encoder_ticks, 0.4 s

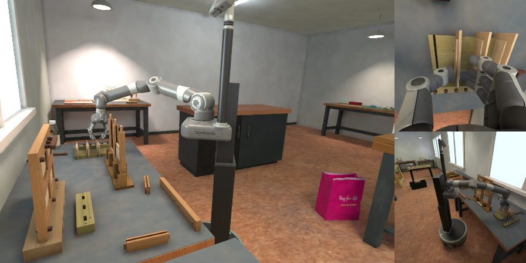R joints 32 74 50 53 -68 75 -47, 808 -133 130, 12 8 -99, 83 54 14, 28, tips 0 -27 176, 30 25 178, 0 25 178, -30 25 178. Torso joints 873. Base. Camera -32 1397 567, 8 -97 -22, -99 -9 5
2417,2889,2614,2655,1273,2898,1508,28,0,-27,176,30,25,178,0,25,178,-30,25,178,873,0,0,2048

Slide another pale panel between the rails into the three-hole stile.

2416,2914,2608,2652,1276,2865,1517,28,0,-26,176,30,25,178,0,25,178,-30,25,178,873,0,0,2048
